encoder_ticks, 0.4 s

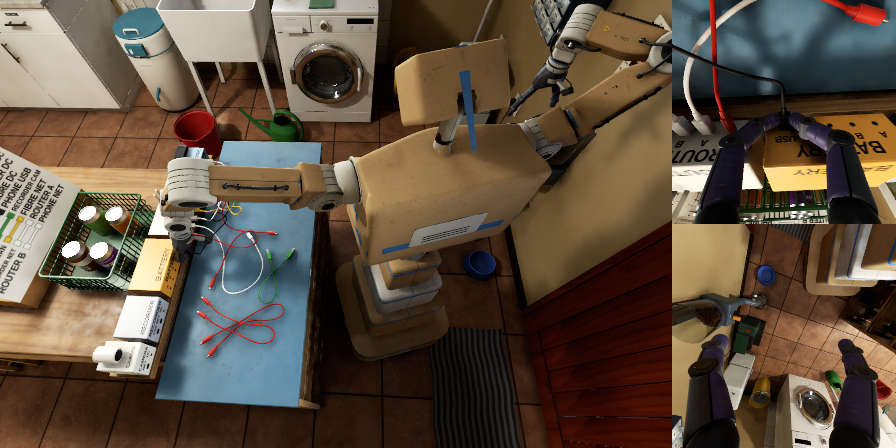R joints 10 131 7 129 -73 42 44, 227 -440 265, 0 0 -100, 0 100 0, 126, tips 0 -74 146, 0 74 147. L joints 6 120 -72 98 -20 6 74, 120 735 59, 7 29 -95, -96 29 2, 8, tips 0 13 145, 0 -12 146. Torso joints 568. Base. Camera -453 344 1077, 47 -9 -88, -24 -97 -3
2166,3541,2124,3519,1214,2523,2554,126,0,-74,146,0,74,147,2121,3418,1234,3167,1824,2113,2893,8,0,13,145,0,-12,146,568,0,0,2048

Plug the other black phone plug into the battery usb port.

2166,3541,2124,3519,1214,2523,2554,126,0,-74,146,0,74,147,2125,3428,1231,3180,1825,2104,2895,0,0,12,145,0,-11,146,568,0,0,2048
